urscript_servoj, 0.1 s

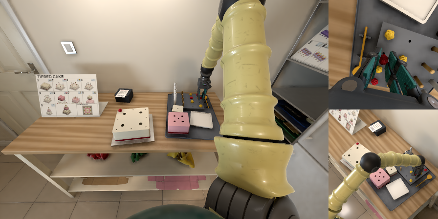R joints 142 31 -36 87 3 -45 -8, 606 -784 86, 1 0 -100, 65 76 0, 20. Torso joints 555. Base. Head -37 38. Camera 119 -54 616, 62 -47 -62, -61 -80 0
servoj([2.4838, 0.5421, -0.6352, 1.5239, 0.0521, -0.7845, -0.1346])
rq_move(209)
set_torso([0.555])
set_base([0.000, 0.000, 0.0000])
set_head([-0.6512, 0.6681])

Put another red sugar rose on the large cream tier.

servoj([2.4973, 0.5253, -0.6523, 1.5185, 0.0695, -0.8121, -0.1478])
rq_move(231)
set_base([0.000, 0.000, -0.0004])
set_head([-0.6491, 0.6681])
